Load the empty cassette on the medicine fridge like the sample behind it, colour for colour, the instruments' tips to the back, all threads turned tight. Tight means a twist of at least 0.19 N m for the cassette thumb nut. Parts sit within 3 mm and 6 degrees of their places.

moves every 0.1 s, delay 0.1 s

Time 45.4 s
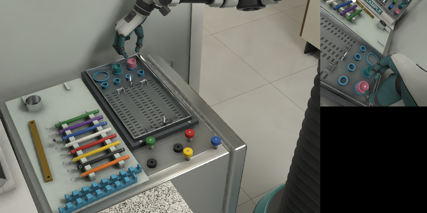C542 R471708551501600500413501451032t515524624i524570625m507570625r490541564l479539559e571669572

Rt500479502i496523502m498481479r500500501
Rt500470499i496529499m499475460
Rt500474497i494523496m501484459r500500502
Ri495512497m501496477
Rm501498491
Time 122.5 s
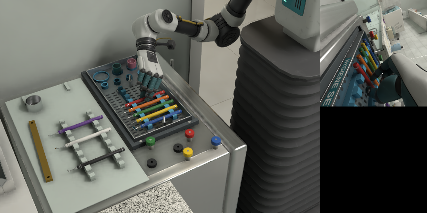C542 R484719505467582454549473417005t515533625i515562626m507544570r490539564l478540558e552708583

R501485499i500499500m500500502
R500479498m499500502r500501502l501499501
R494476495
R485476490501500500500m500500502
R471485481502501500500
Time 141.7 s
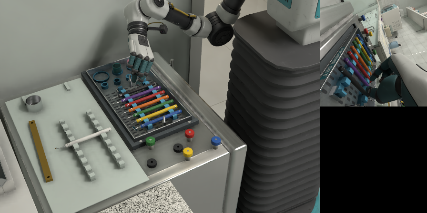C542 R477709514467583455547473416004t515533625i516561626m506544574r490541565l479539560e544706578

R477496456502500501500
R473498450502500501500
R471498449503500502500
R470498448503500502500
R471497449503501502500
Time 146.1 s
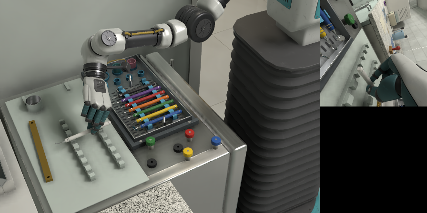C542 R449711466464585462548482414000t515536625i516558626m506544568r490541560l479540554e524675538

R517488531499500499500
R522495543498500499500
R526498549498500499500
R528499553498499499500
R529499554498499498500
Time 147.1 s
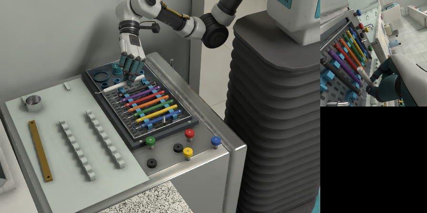C542 R474708516467583456547474416000t515536625i516558626m506544567r490542559l478540554e542705583

R514515525
R507518512499499499500
R503516503500499499500
R501508499
R501503499
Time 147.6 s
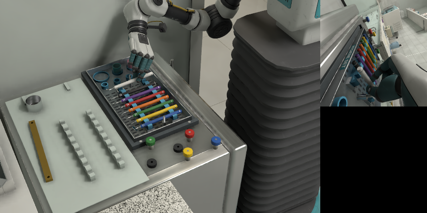C542 R478716523468583455548473416000t515536625i516558626m506544567r490542559l478540554e547706594

hold
hold
R501499500499501502500
R500500500498501503500
R500502500
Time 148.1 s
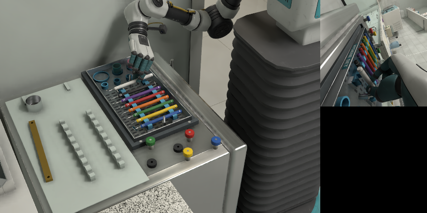C542 R477716524466582454548473416000t515536625i516558626m506544567r490542559l478540554e548706595

R501505499
R501506499
R501505499
R501502499
hold
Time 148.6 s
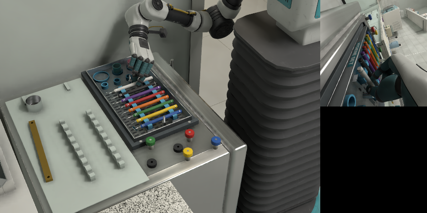C542 R477719523466582453548472417000t515536625i516558626m506544567r490542559l478540554e549707594

R501499500
hold
Rt501505499i501495499
Rt500502500i500498500
Rt500499500i500501500
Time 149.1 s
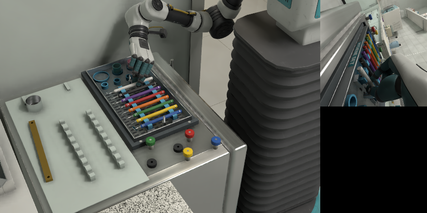C542 R477719524466582453548472417001t515535625i516558626m506544567r490542559l478540554e549707595

Rt500497500i500503500
Ri500503499
hold
Rt499498500
Rt499498500
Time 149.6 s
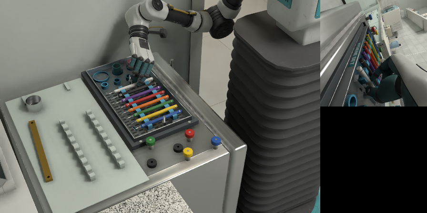C542 R477719524466582453548472417005t515533624i516561625m506544567r490542559l478540554e549707595

Rt499497500
hold
R501498500
R501495500
R500491499
R500485499t499498500
R500481498500501500500t498498500
R497480496501504498500m500500501
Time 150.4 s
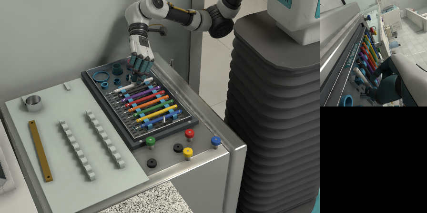C542 R477715524466582454547472416007t515531625i516561625m506544567r490542559l478540554e547706595

R493482493503507495500t500501500m500500502r500500502l500499502
R488487490506511492500t499502500m500500502
R483491487508514489500m500500502l501499502
R479493485509517486500t500501500i500499500m500500502r500500502l501499502
R477492485509519485500m500500502l501500502
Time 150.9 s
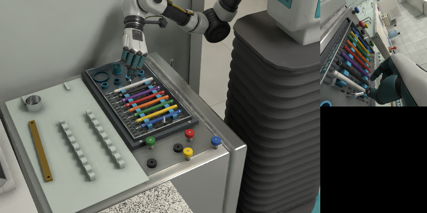C542 R471709520471590467528475407005t515532624i516562625m506544569r490542561l479539556e541705579

R477492484510520485500m500500502r500500502l500500502
R477492484510520485500m500500502r500500502l500500502
R480492485510519487500m500500502
R482493488509517488500m500500502r500499501l500500502
R485494490507513490500r500499501
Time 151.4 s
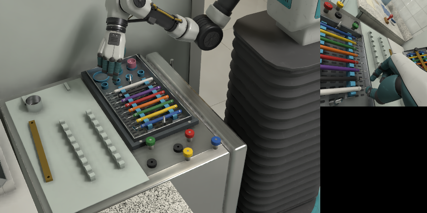C542 R459706513489599491488490401005t515532625i516561625m507544572r490542564l478539559e531695558

R488495492505510493500m500500502
R492496494504507495500r500499501
R495497496503505497500
hold
hold
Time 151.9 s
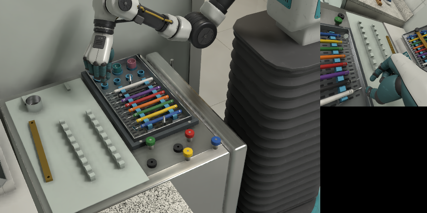C542 R454705510500600500473500404005t515532625i516561625m507544575r490540566l478539560e527689552

hold
Rt500499500i499502501
Rt500490502i499513503
Rt500474502i499529502
Rt500463500i499537498
Rt500466496i500530495
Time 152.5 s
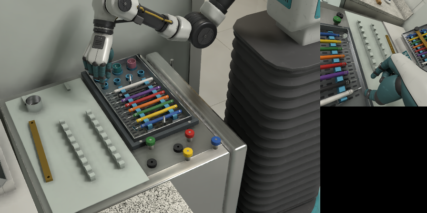C542 R454705510500600500473500404033t515515627i515583628m507544575r490540566l478539560e527689552

Ri501516496
Rt500492498
hold
hold
hold
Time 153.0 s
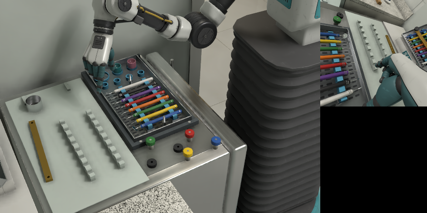C542 R454705510500600500473500404071t515488623i515604624m507544575r490540566l478539560e527689552

B500500503
B500501510
B500502521
B501503533
B501505544
B501506554
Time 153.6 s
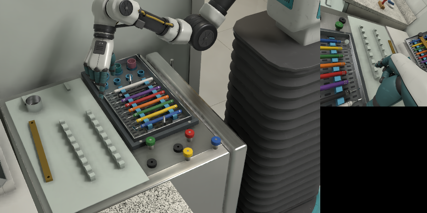C542 R457705498500600500480500402071t515488623i515604624m507544575r490540566l478539560e527689544

B501506563
B501507569
B501508574
B501508578
B501508578
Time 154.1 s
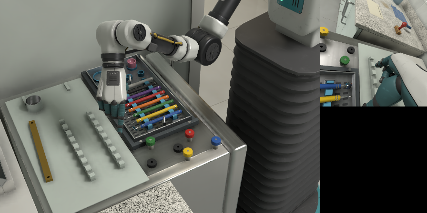C542 R474705460500600500505500400071t515488623i515604624m507544575r490540566l478539560e530689521

B502508579
B502508576
R501498500 B501507574
B501507568
B501506560
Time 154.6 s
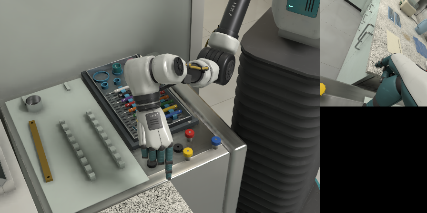C542 R503705423500600500533500406071t515488623i515604624m507544575r490540566l478539560e540689498

B501505552
B500504542
B500504531
B500502521
B501501509
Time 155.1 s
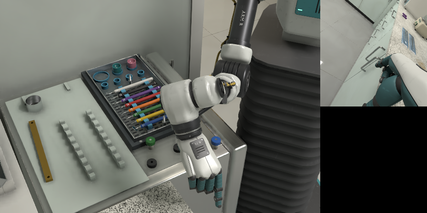C542 R525705406500600500548500412071t515488623i515604624m507544575r490540566l478539560e548689487

hold
hold
hold
hold
hold
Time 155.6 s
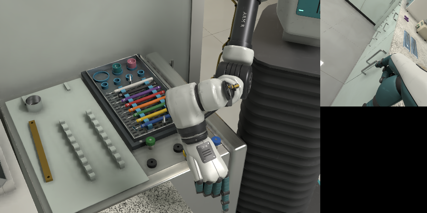C542 R526705405500600500549500413071t515488623i515604624m507544575r490540566l478539560e548689487

hold
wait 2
R495499503500502500500t500513501i500491501
R489499506500505501500t501516501i500488501
R481499510500509501500t500513498i500489500
R474499512500512501500t500509493i500495498
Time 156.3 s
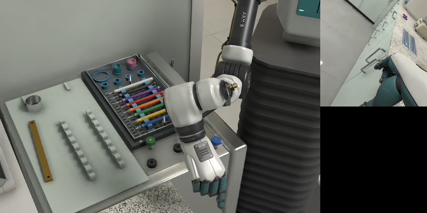C542 R523705407499600500545500411052t515502624i515592627m507544575r490540566l478539560e545690489

R466499516501515501500t501511485i500492488
R459499519501517501500t501510485i501488482
R452500522500520501500t501511490i501490485
R448499523500523502500t501511496i501491493
R445499524501524502500t500505499i500498498
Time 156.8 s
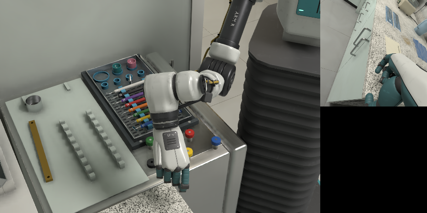C542 R500706416498600501514501401027t517518608i516577608m507544575r490540566l478539560e532693499

R445499525501524502500t499501499i500496499m500500498r500500499l501501498
R444499525501524502500t500500499i501495500m499500500r500500501l501500500
R444500525501524502500r500500501
R444500525500524503500t500502500m500500501
R444500525500525503500t500501500
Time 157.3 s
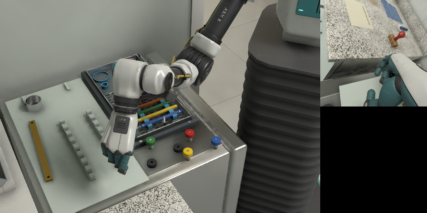C542 R470706429497600504471503404019t517522606i517569608m506544574r490540566l479539560e517690510

R443499525501525502500t500503500i500497499m500500497r500500497l500500498
R443498525501525502500t500499500i500499500m500499500r500500499l500500499
R444499525501524503500t500502499i500497499m500500499r500500499l500501499
R444499525501524503500t500501500i499501500m500500501r500500501l500500501
R446499524500523502500i500501500m500500501r500500501
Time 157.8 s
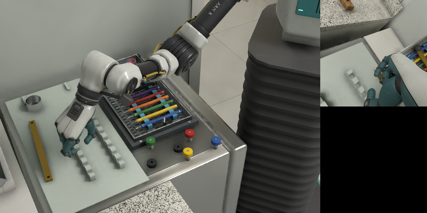C542 R439707442496600507432502427015t517525606i517567607m506543573r490540565l479539559e507682512

R448499524500523502500
R455500521501520502500
R462502516501517502500
R476513510501511502500
R489524506500506502500
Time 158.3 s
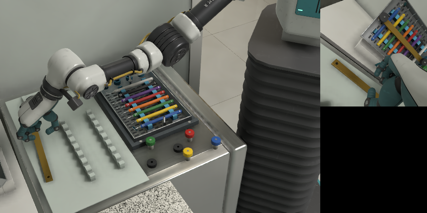C542 R413709452497600509410501457015t517525606i517568607m506543574r490540566l479539560e502669505

R498526502
R501518501
R502508500
hold
hold
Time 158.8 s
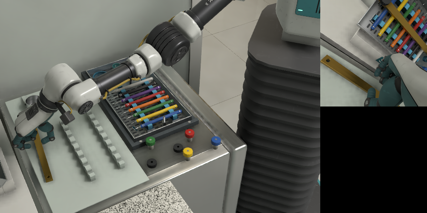C542 R411719453496599509409500460015t517525606i517568607m506543574r490540566l479539560e503669503

hold
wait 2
R503497501
hold
R503497501
hold
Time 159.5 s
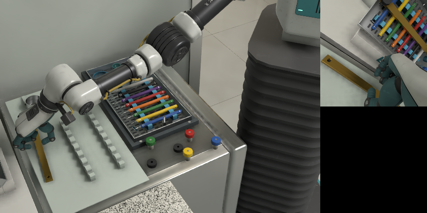C542 R412719453496599509409500459015t517525606i517568607m506543574r490540566l479539560e503670503

hold
R502502505
R502506508500501500500
R501511509
R501513508
R502513506
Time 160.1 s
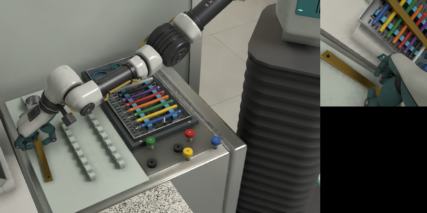C542 R411723455496599510408500460015t517525606i517568607m506543574r490540566l479539560e503672505

R502509503
R502504501
hold
Ri499501501
Rt501505500i500496501
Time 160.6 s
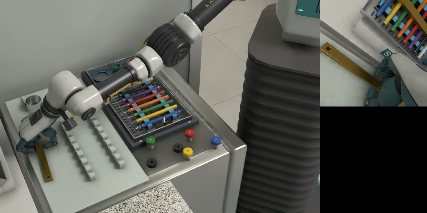C542 R411727456496599509408500460015t517525606i517568607m506543574r490540566l479539560e503672505

hold
R503499501
Rt500502500i500495500
Rt500497500i501495500
hold
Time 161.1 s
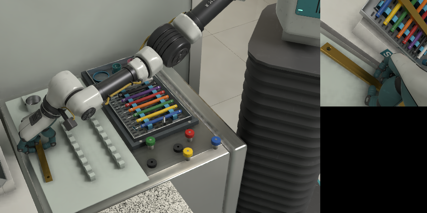C542 R411727456496599509408500460008t517530606i518563607m506543574r490540566l479539560e503672505

Ri501495500
hold
Rt500503499i500498499
Rt501510497i501493496m500500498r500500498l500501498
Rt501516493i502487492m500500497r500500497l501500497
